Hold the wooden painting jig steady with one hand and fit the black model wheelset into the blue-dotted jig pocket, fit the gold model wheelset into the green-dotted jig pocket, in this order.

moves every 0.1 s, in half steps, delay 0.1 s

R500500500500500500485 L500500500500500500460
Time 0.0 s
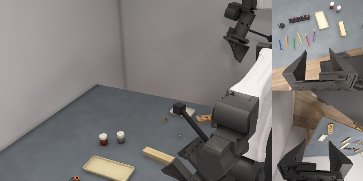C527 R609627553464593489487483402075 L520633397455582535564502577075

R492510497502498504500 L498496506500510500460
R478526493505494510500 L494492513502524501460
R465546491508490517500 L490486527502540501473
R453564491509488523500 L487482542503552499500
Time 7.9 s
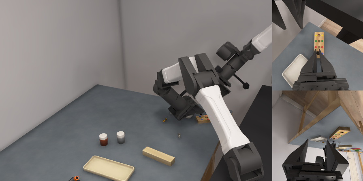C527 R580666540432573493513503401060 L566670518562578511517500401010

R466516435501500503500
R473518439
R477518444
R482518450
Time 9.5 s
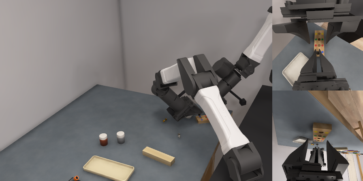C527 R570674518430571494512503401060 L565670518562578511517500402010

R502524497499500502500
R501514498 L504504501500500500500
R501508498500500500476 L512506500
L511512498
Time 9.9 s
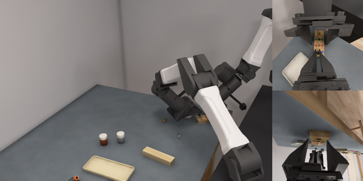C527 R571677518429570494512503401059 L566670518562578511517500402010

L508514498
R501502498 L503508499
R501504498 L502502501
R501504498500500500495
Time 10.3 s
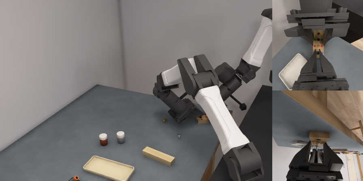C527 R571678518429570494512503401039 L566672518562578511517500402010

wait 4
L501506498498500499500
L502512497497500498500
L505514496
L504512498497500498500
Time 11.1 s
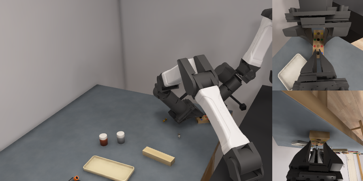C527 R570678518429570494512503401039 L567673517562577510517499402010

hold
L502508497
hold
hold
hold
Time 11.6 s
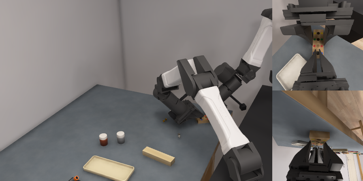C527 R570678518429570494512503401039 L567674517563577510517499402010

L502508497498500499510
hold
L505506496
hold
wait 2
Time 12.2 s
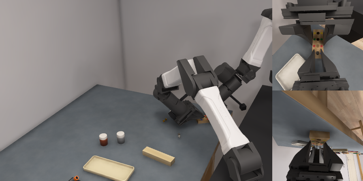C527 R570678518429570494512503401039 L567674517563577510517499402020

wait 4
L491480496500500500500
L478458490502502501500
L471448474509510504500
L467452459520520506540
L467464445531532508500
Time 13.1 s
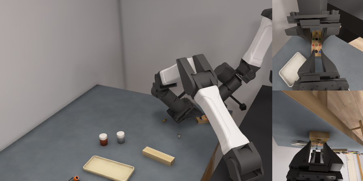C527 R570678518429570494512503401039 L563668513562578510513502401020

R503504499498500499521 L470478440538542511500
L472488434540548512500
L473492432543550511500
L477496433543550511500
